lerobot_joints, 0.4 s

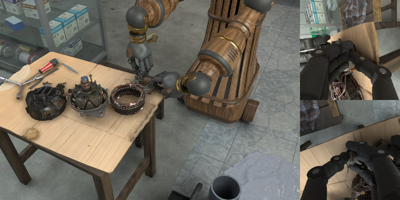R joints 8 -6 92 -6 -100 -78, 493 -200 544, 0 0 -100, 21 98 0, 8, tips 0 -10 144, 23 2 145, 0 16 147, -23 4 145. L joints 36 -14 26 45 -81 -117, 513 -111 526, -29 -79 -54, 20 50 -84, 0, tips 0 7 144, 23 -4 146, 0 -7 147, -23 -8 147. Torso joints 583. Camera 1271 288 1242, -64 -37 -68, -48 88 -2
{"right_j1.pos": 8.0, "right_j2.pos": -5.6, "right_j3.pos": 92.4, "right_j4.pos": -5.6, "right_j5.pos": -100.2, "right_j6.pos": -78.1, "right_grip.pos": 7, "right_thumb_x.pos": 0.0, "right_thumb_y.pos": -9.9, "right_thumb_z.pos": 144.4, "right_index_x.pos": 23.0, "right_index_y.pos": 2.1, "right_index_z.pos": 144.7, "right_middle_x.pos": 0.0, "right_middle_y.pos": 16.0, "right_middle_z.pos": 146.7, "right_ring_x.pos": -23.0, "right_ring_y.pos": 4.3, "right_ring_z.pos": 144.6, "left_j1.pos": 36.3, "left_j2.pos": -14.0, "left_j3.pos": 25.7, "left_j4.pos": 45.1, "left_j5.pos": -80.8, "left_j6.pos": -116.7, "left_grip.pos": 0, "left_thumb_x.pos": 0.0, "left_thumb_y.pos": 7.4, "left_thumb_z.pos": 144.1, "left_index_x.pos": 23.0, "left_index_y.pos": -3.9, "left_index_z.pos": 146.2, "left_middle_x.pos": 0.0, "left_middle_y.pos": -7.2, "left_middle_z.pos": 147.0, "left_ring_x.pos": -23.0, "left_ring_y.pos": -7.7, "left_ring_z.pos": 147.4, "t1.pos": 582.5}

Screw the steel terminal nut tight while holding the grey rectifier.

{"right_j1.pos": 8.0, "right_j2.pos": -5.9, "right_j3.pos": 92.3, "right_j4.pos": -6.1, "right_j5.pos": -100.2, "right_j6.pos": -32.0, "right_grip.pos": 0, "right_thumb_x.pos": 0.0, "right_thumb_y.pos": -4.1, "right_thumb_z.pos": 141.5, "right_index_x.pos": 23.0, "right_index_y.pos": 1.1, "right_index_z.pos": 144.7, "right_middle_x.pos": 0.0, "right_middle_y.pos": 9.2, "right_middle_z.pos": 144.7, "right_ring_x.pos": -23.0, "right_ring_y.pos": 4.4, "right_ring_z.pos": 144.6, "left_j1.pos": 36.5, "left_j2.pos": -14.0, "left_j3.pos": 25.0, "left_j4.pos": 45.1, "left_j5.pos": -80.5, "left_j6.pos": -116.8, "left_grip.pos": 0, "left_thumb_x.pos": 0.0, "left_thumb_y.pos": 5.4, "left_thumb_z.pos": 144.1, "left_index_x.pos": 23.0, "left_index_y.pos": -3.7, "left_index_z.pos": 146.2, "left_middle_x.pos": 0.0, "left_middle_y.pos": -3.5, "left_middle_z.pos": 146.3, "left_ring_x.pos": -23.0, "left_ring_y.pos": -4.1, "left_ring_z.pos": 145.9, "t1.pos": 582.4}
